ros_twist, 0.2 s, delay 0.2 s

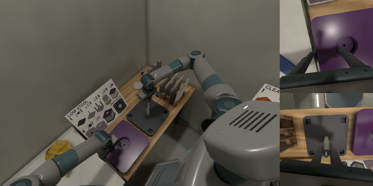R 490 -298 173, 0 0 -100, 25 97 0, 24. L 501 100 95, 0 0 -100, -8 -100 0, 109. Base. Camera 186 161 1018, 39 -48 -79, -81 -58 -5

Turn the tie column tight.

right_twist: {linear: {x: 0.000, y: 0.000, z: 0.000}, angular: {x: 0.00, y: 0.00, z: -1.47}}
right_gripper: {position: 0.018}
left_twist: {linear: {x: 0.000, y: 0.000, z: 0.000}, angular: {x: 0.00, y: 0.00, z: 0.00}}
left_gripper: {position: 0.109}
cmd_vel: {linear: {x: 0.000, y: 0.000}, angular: {z: 0.00}}
